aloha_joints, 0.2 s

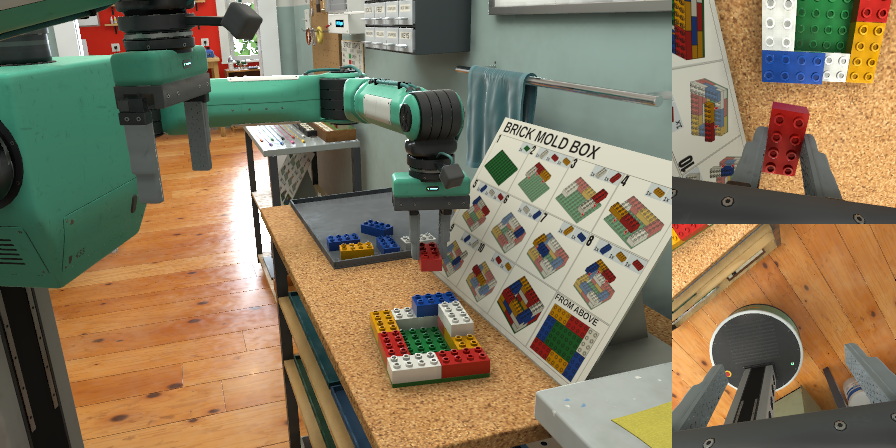R joints 127 58 -93 128 -57 100 -108, 382 -241 307, 0 0 -100, 0 -100 0, 110. L joints 88 25 -87 89 89 -93 -17, 623 79 99, -1 0 -100, -99 -17 1, 30. Torso joints 545. Base. Camera 649 -786 451, -18 92 -33, 98 18 -5
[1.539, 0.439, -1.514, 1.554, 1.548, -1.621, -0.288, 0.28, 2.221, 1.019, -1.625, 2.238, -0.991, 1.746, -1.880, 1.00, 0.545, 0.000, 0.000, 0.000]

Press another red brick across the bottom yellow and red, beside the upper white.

[1.553, 0.293, -1.523, 1.407, 1.545, -1.618, -0.257, 0.00, 2.224, 1.018, -1.622, 2.234, -0.986, 1.749, -1.881, 1.00, 0.542, 0.000, 0.000, 0.000]
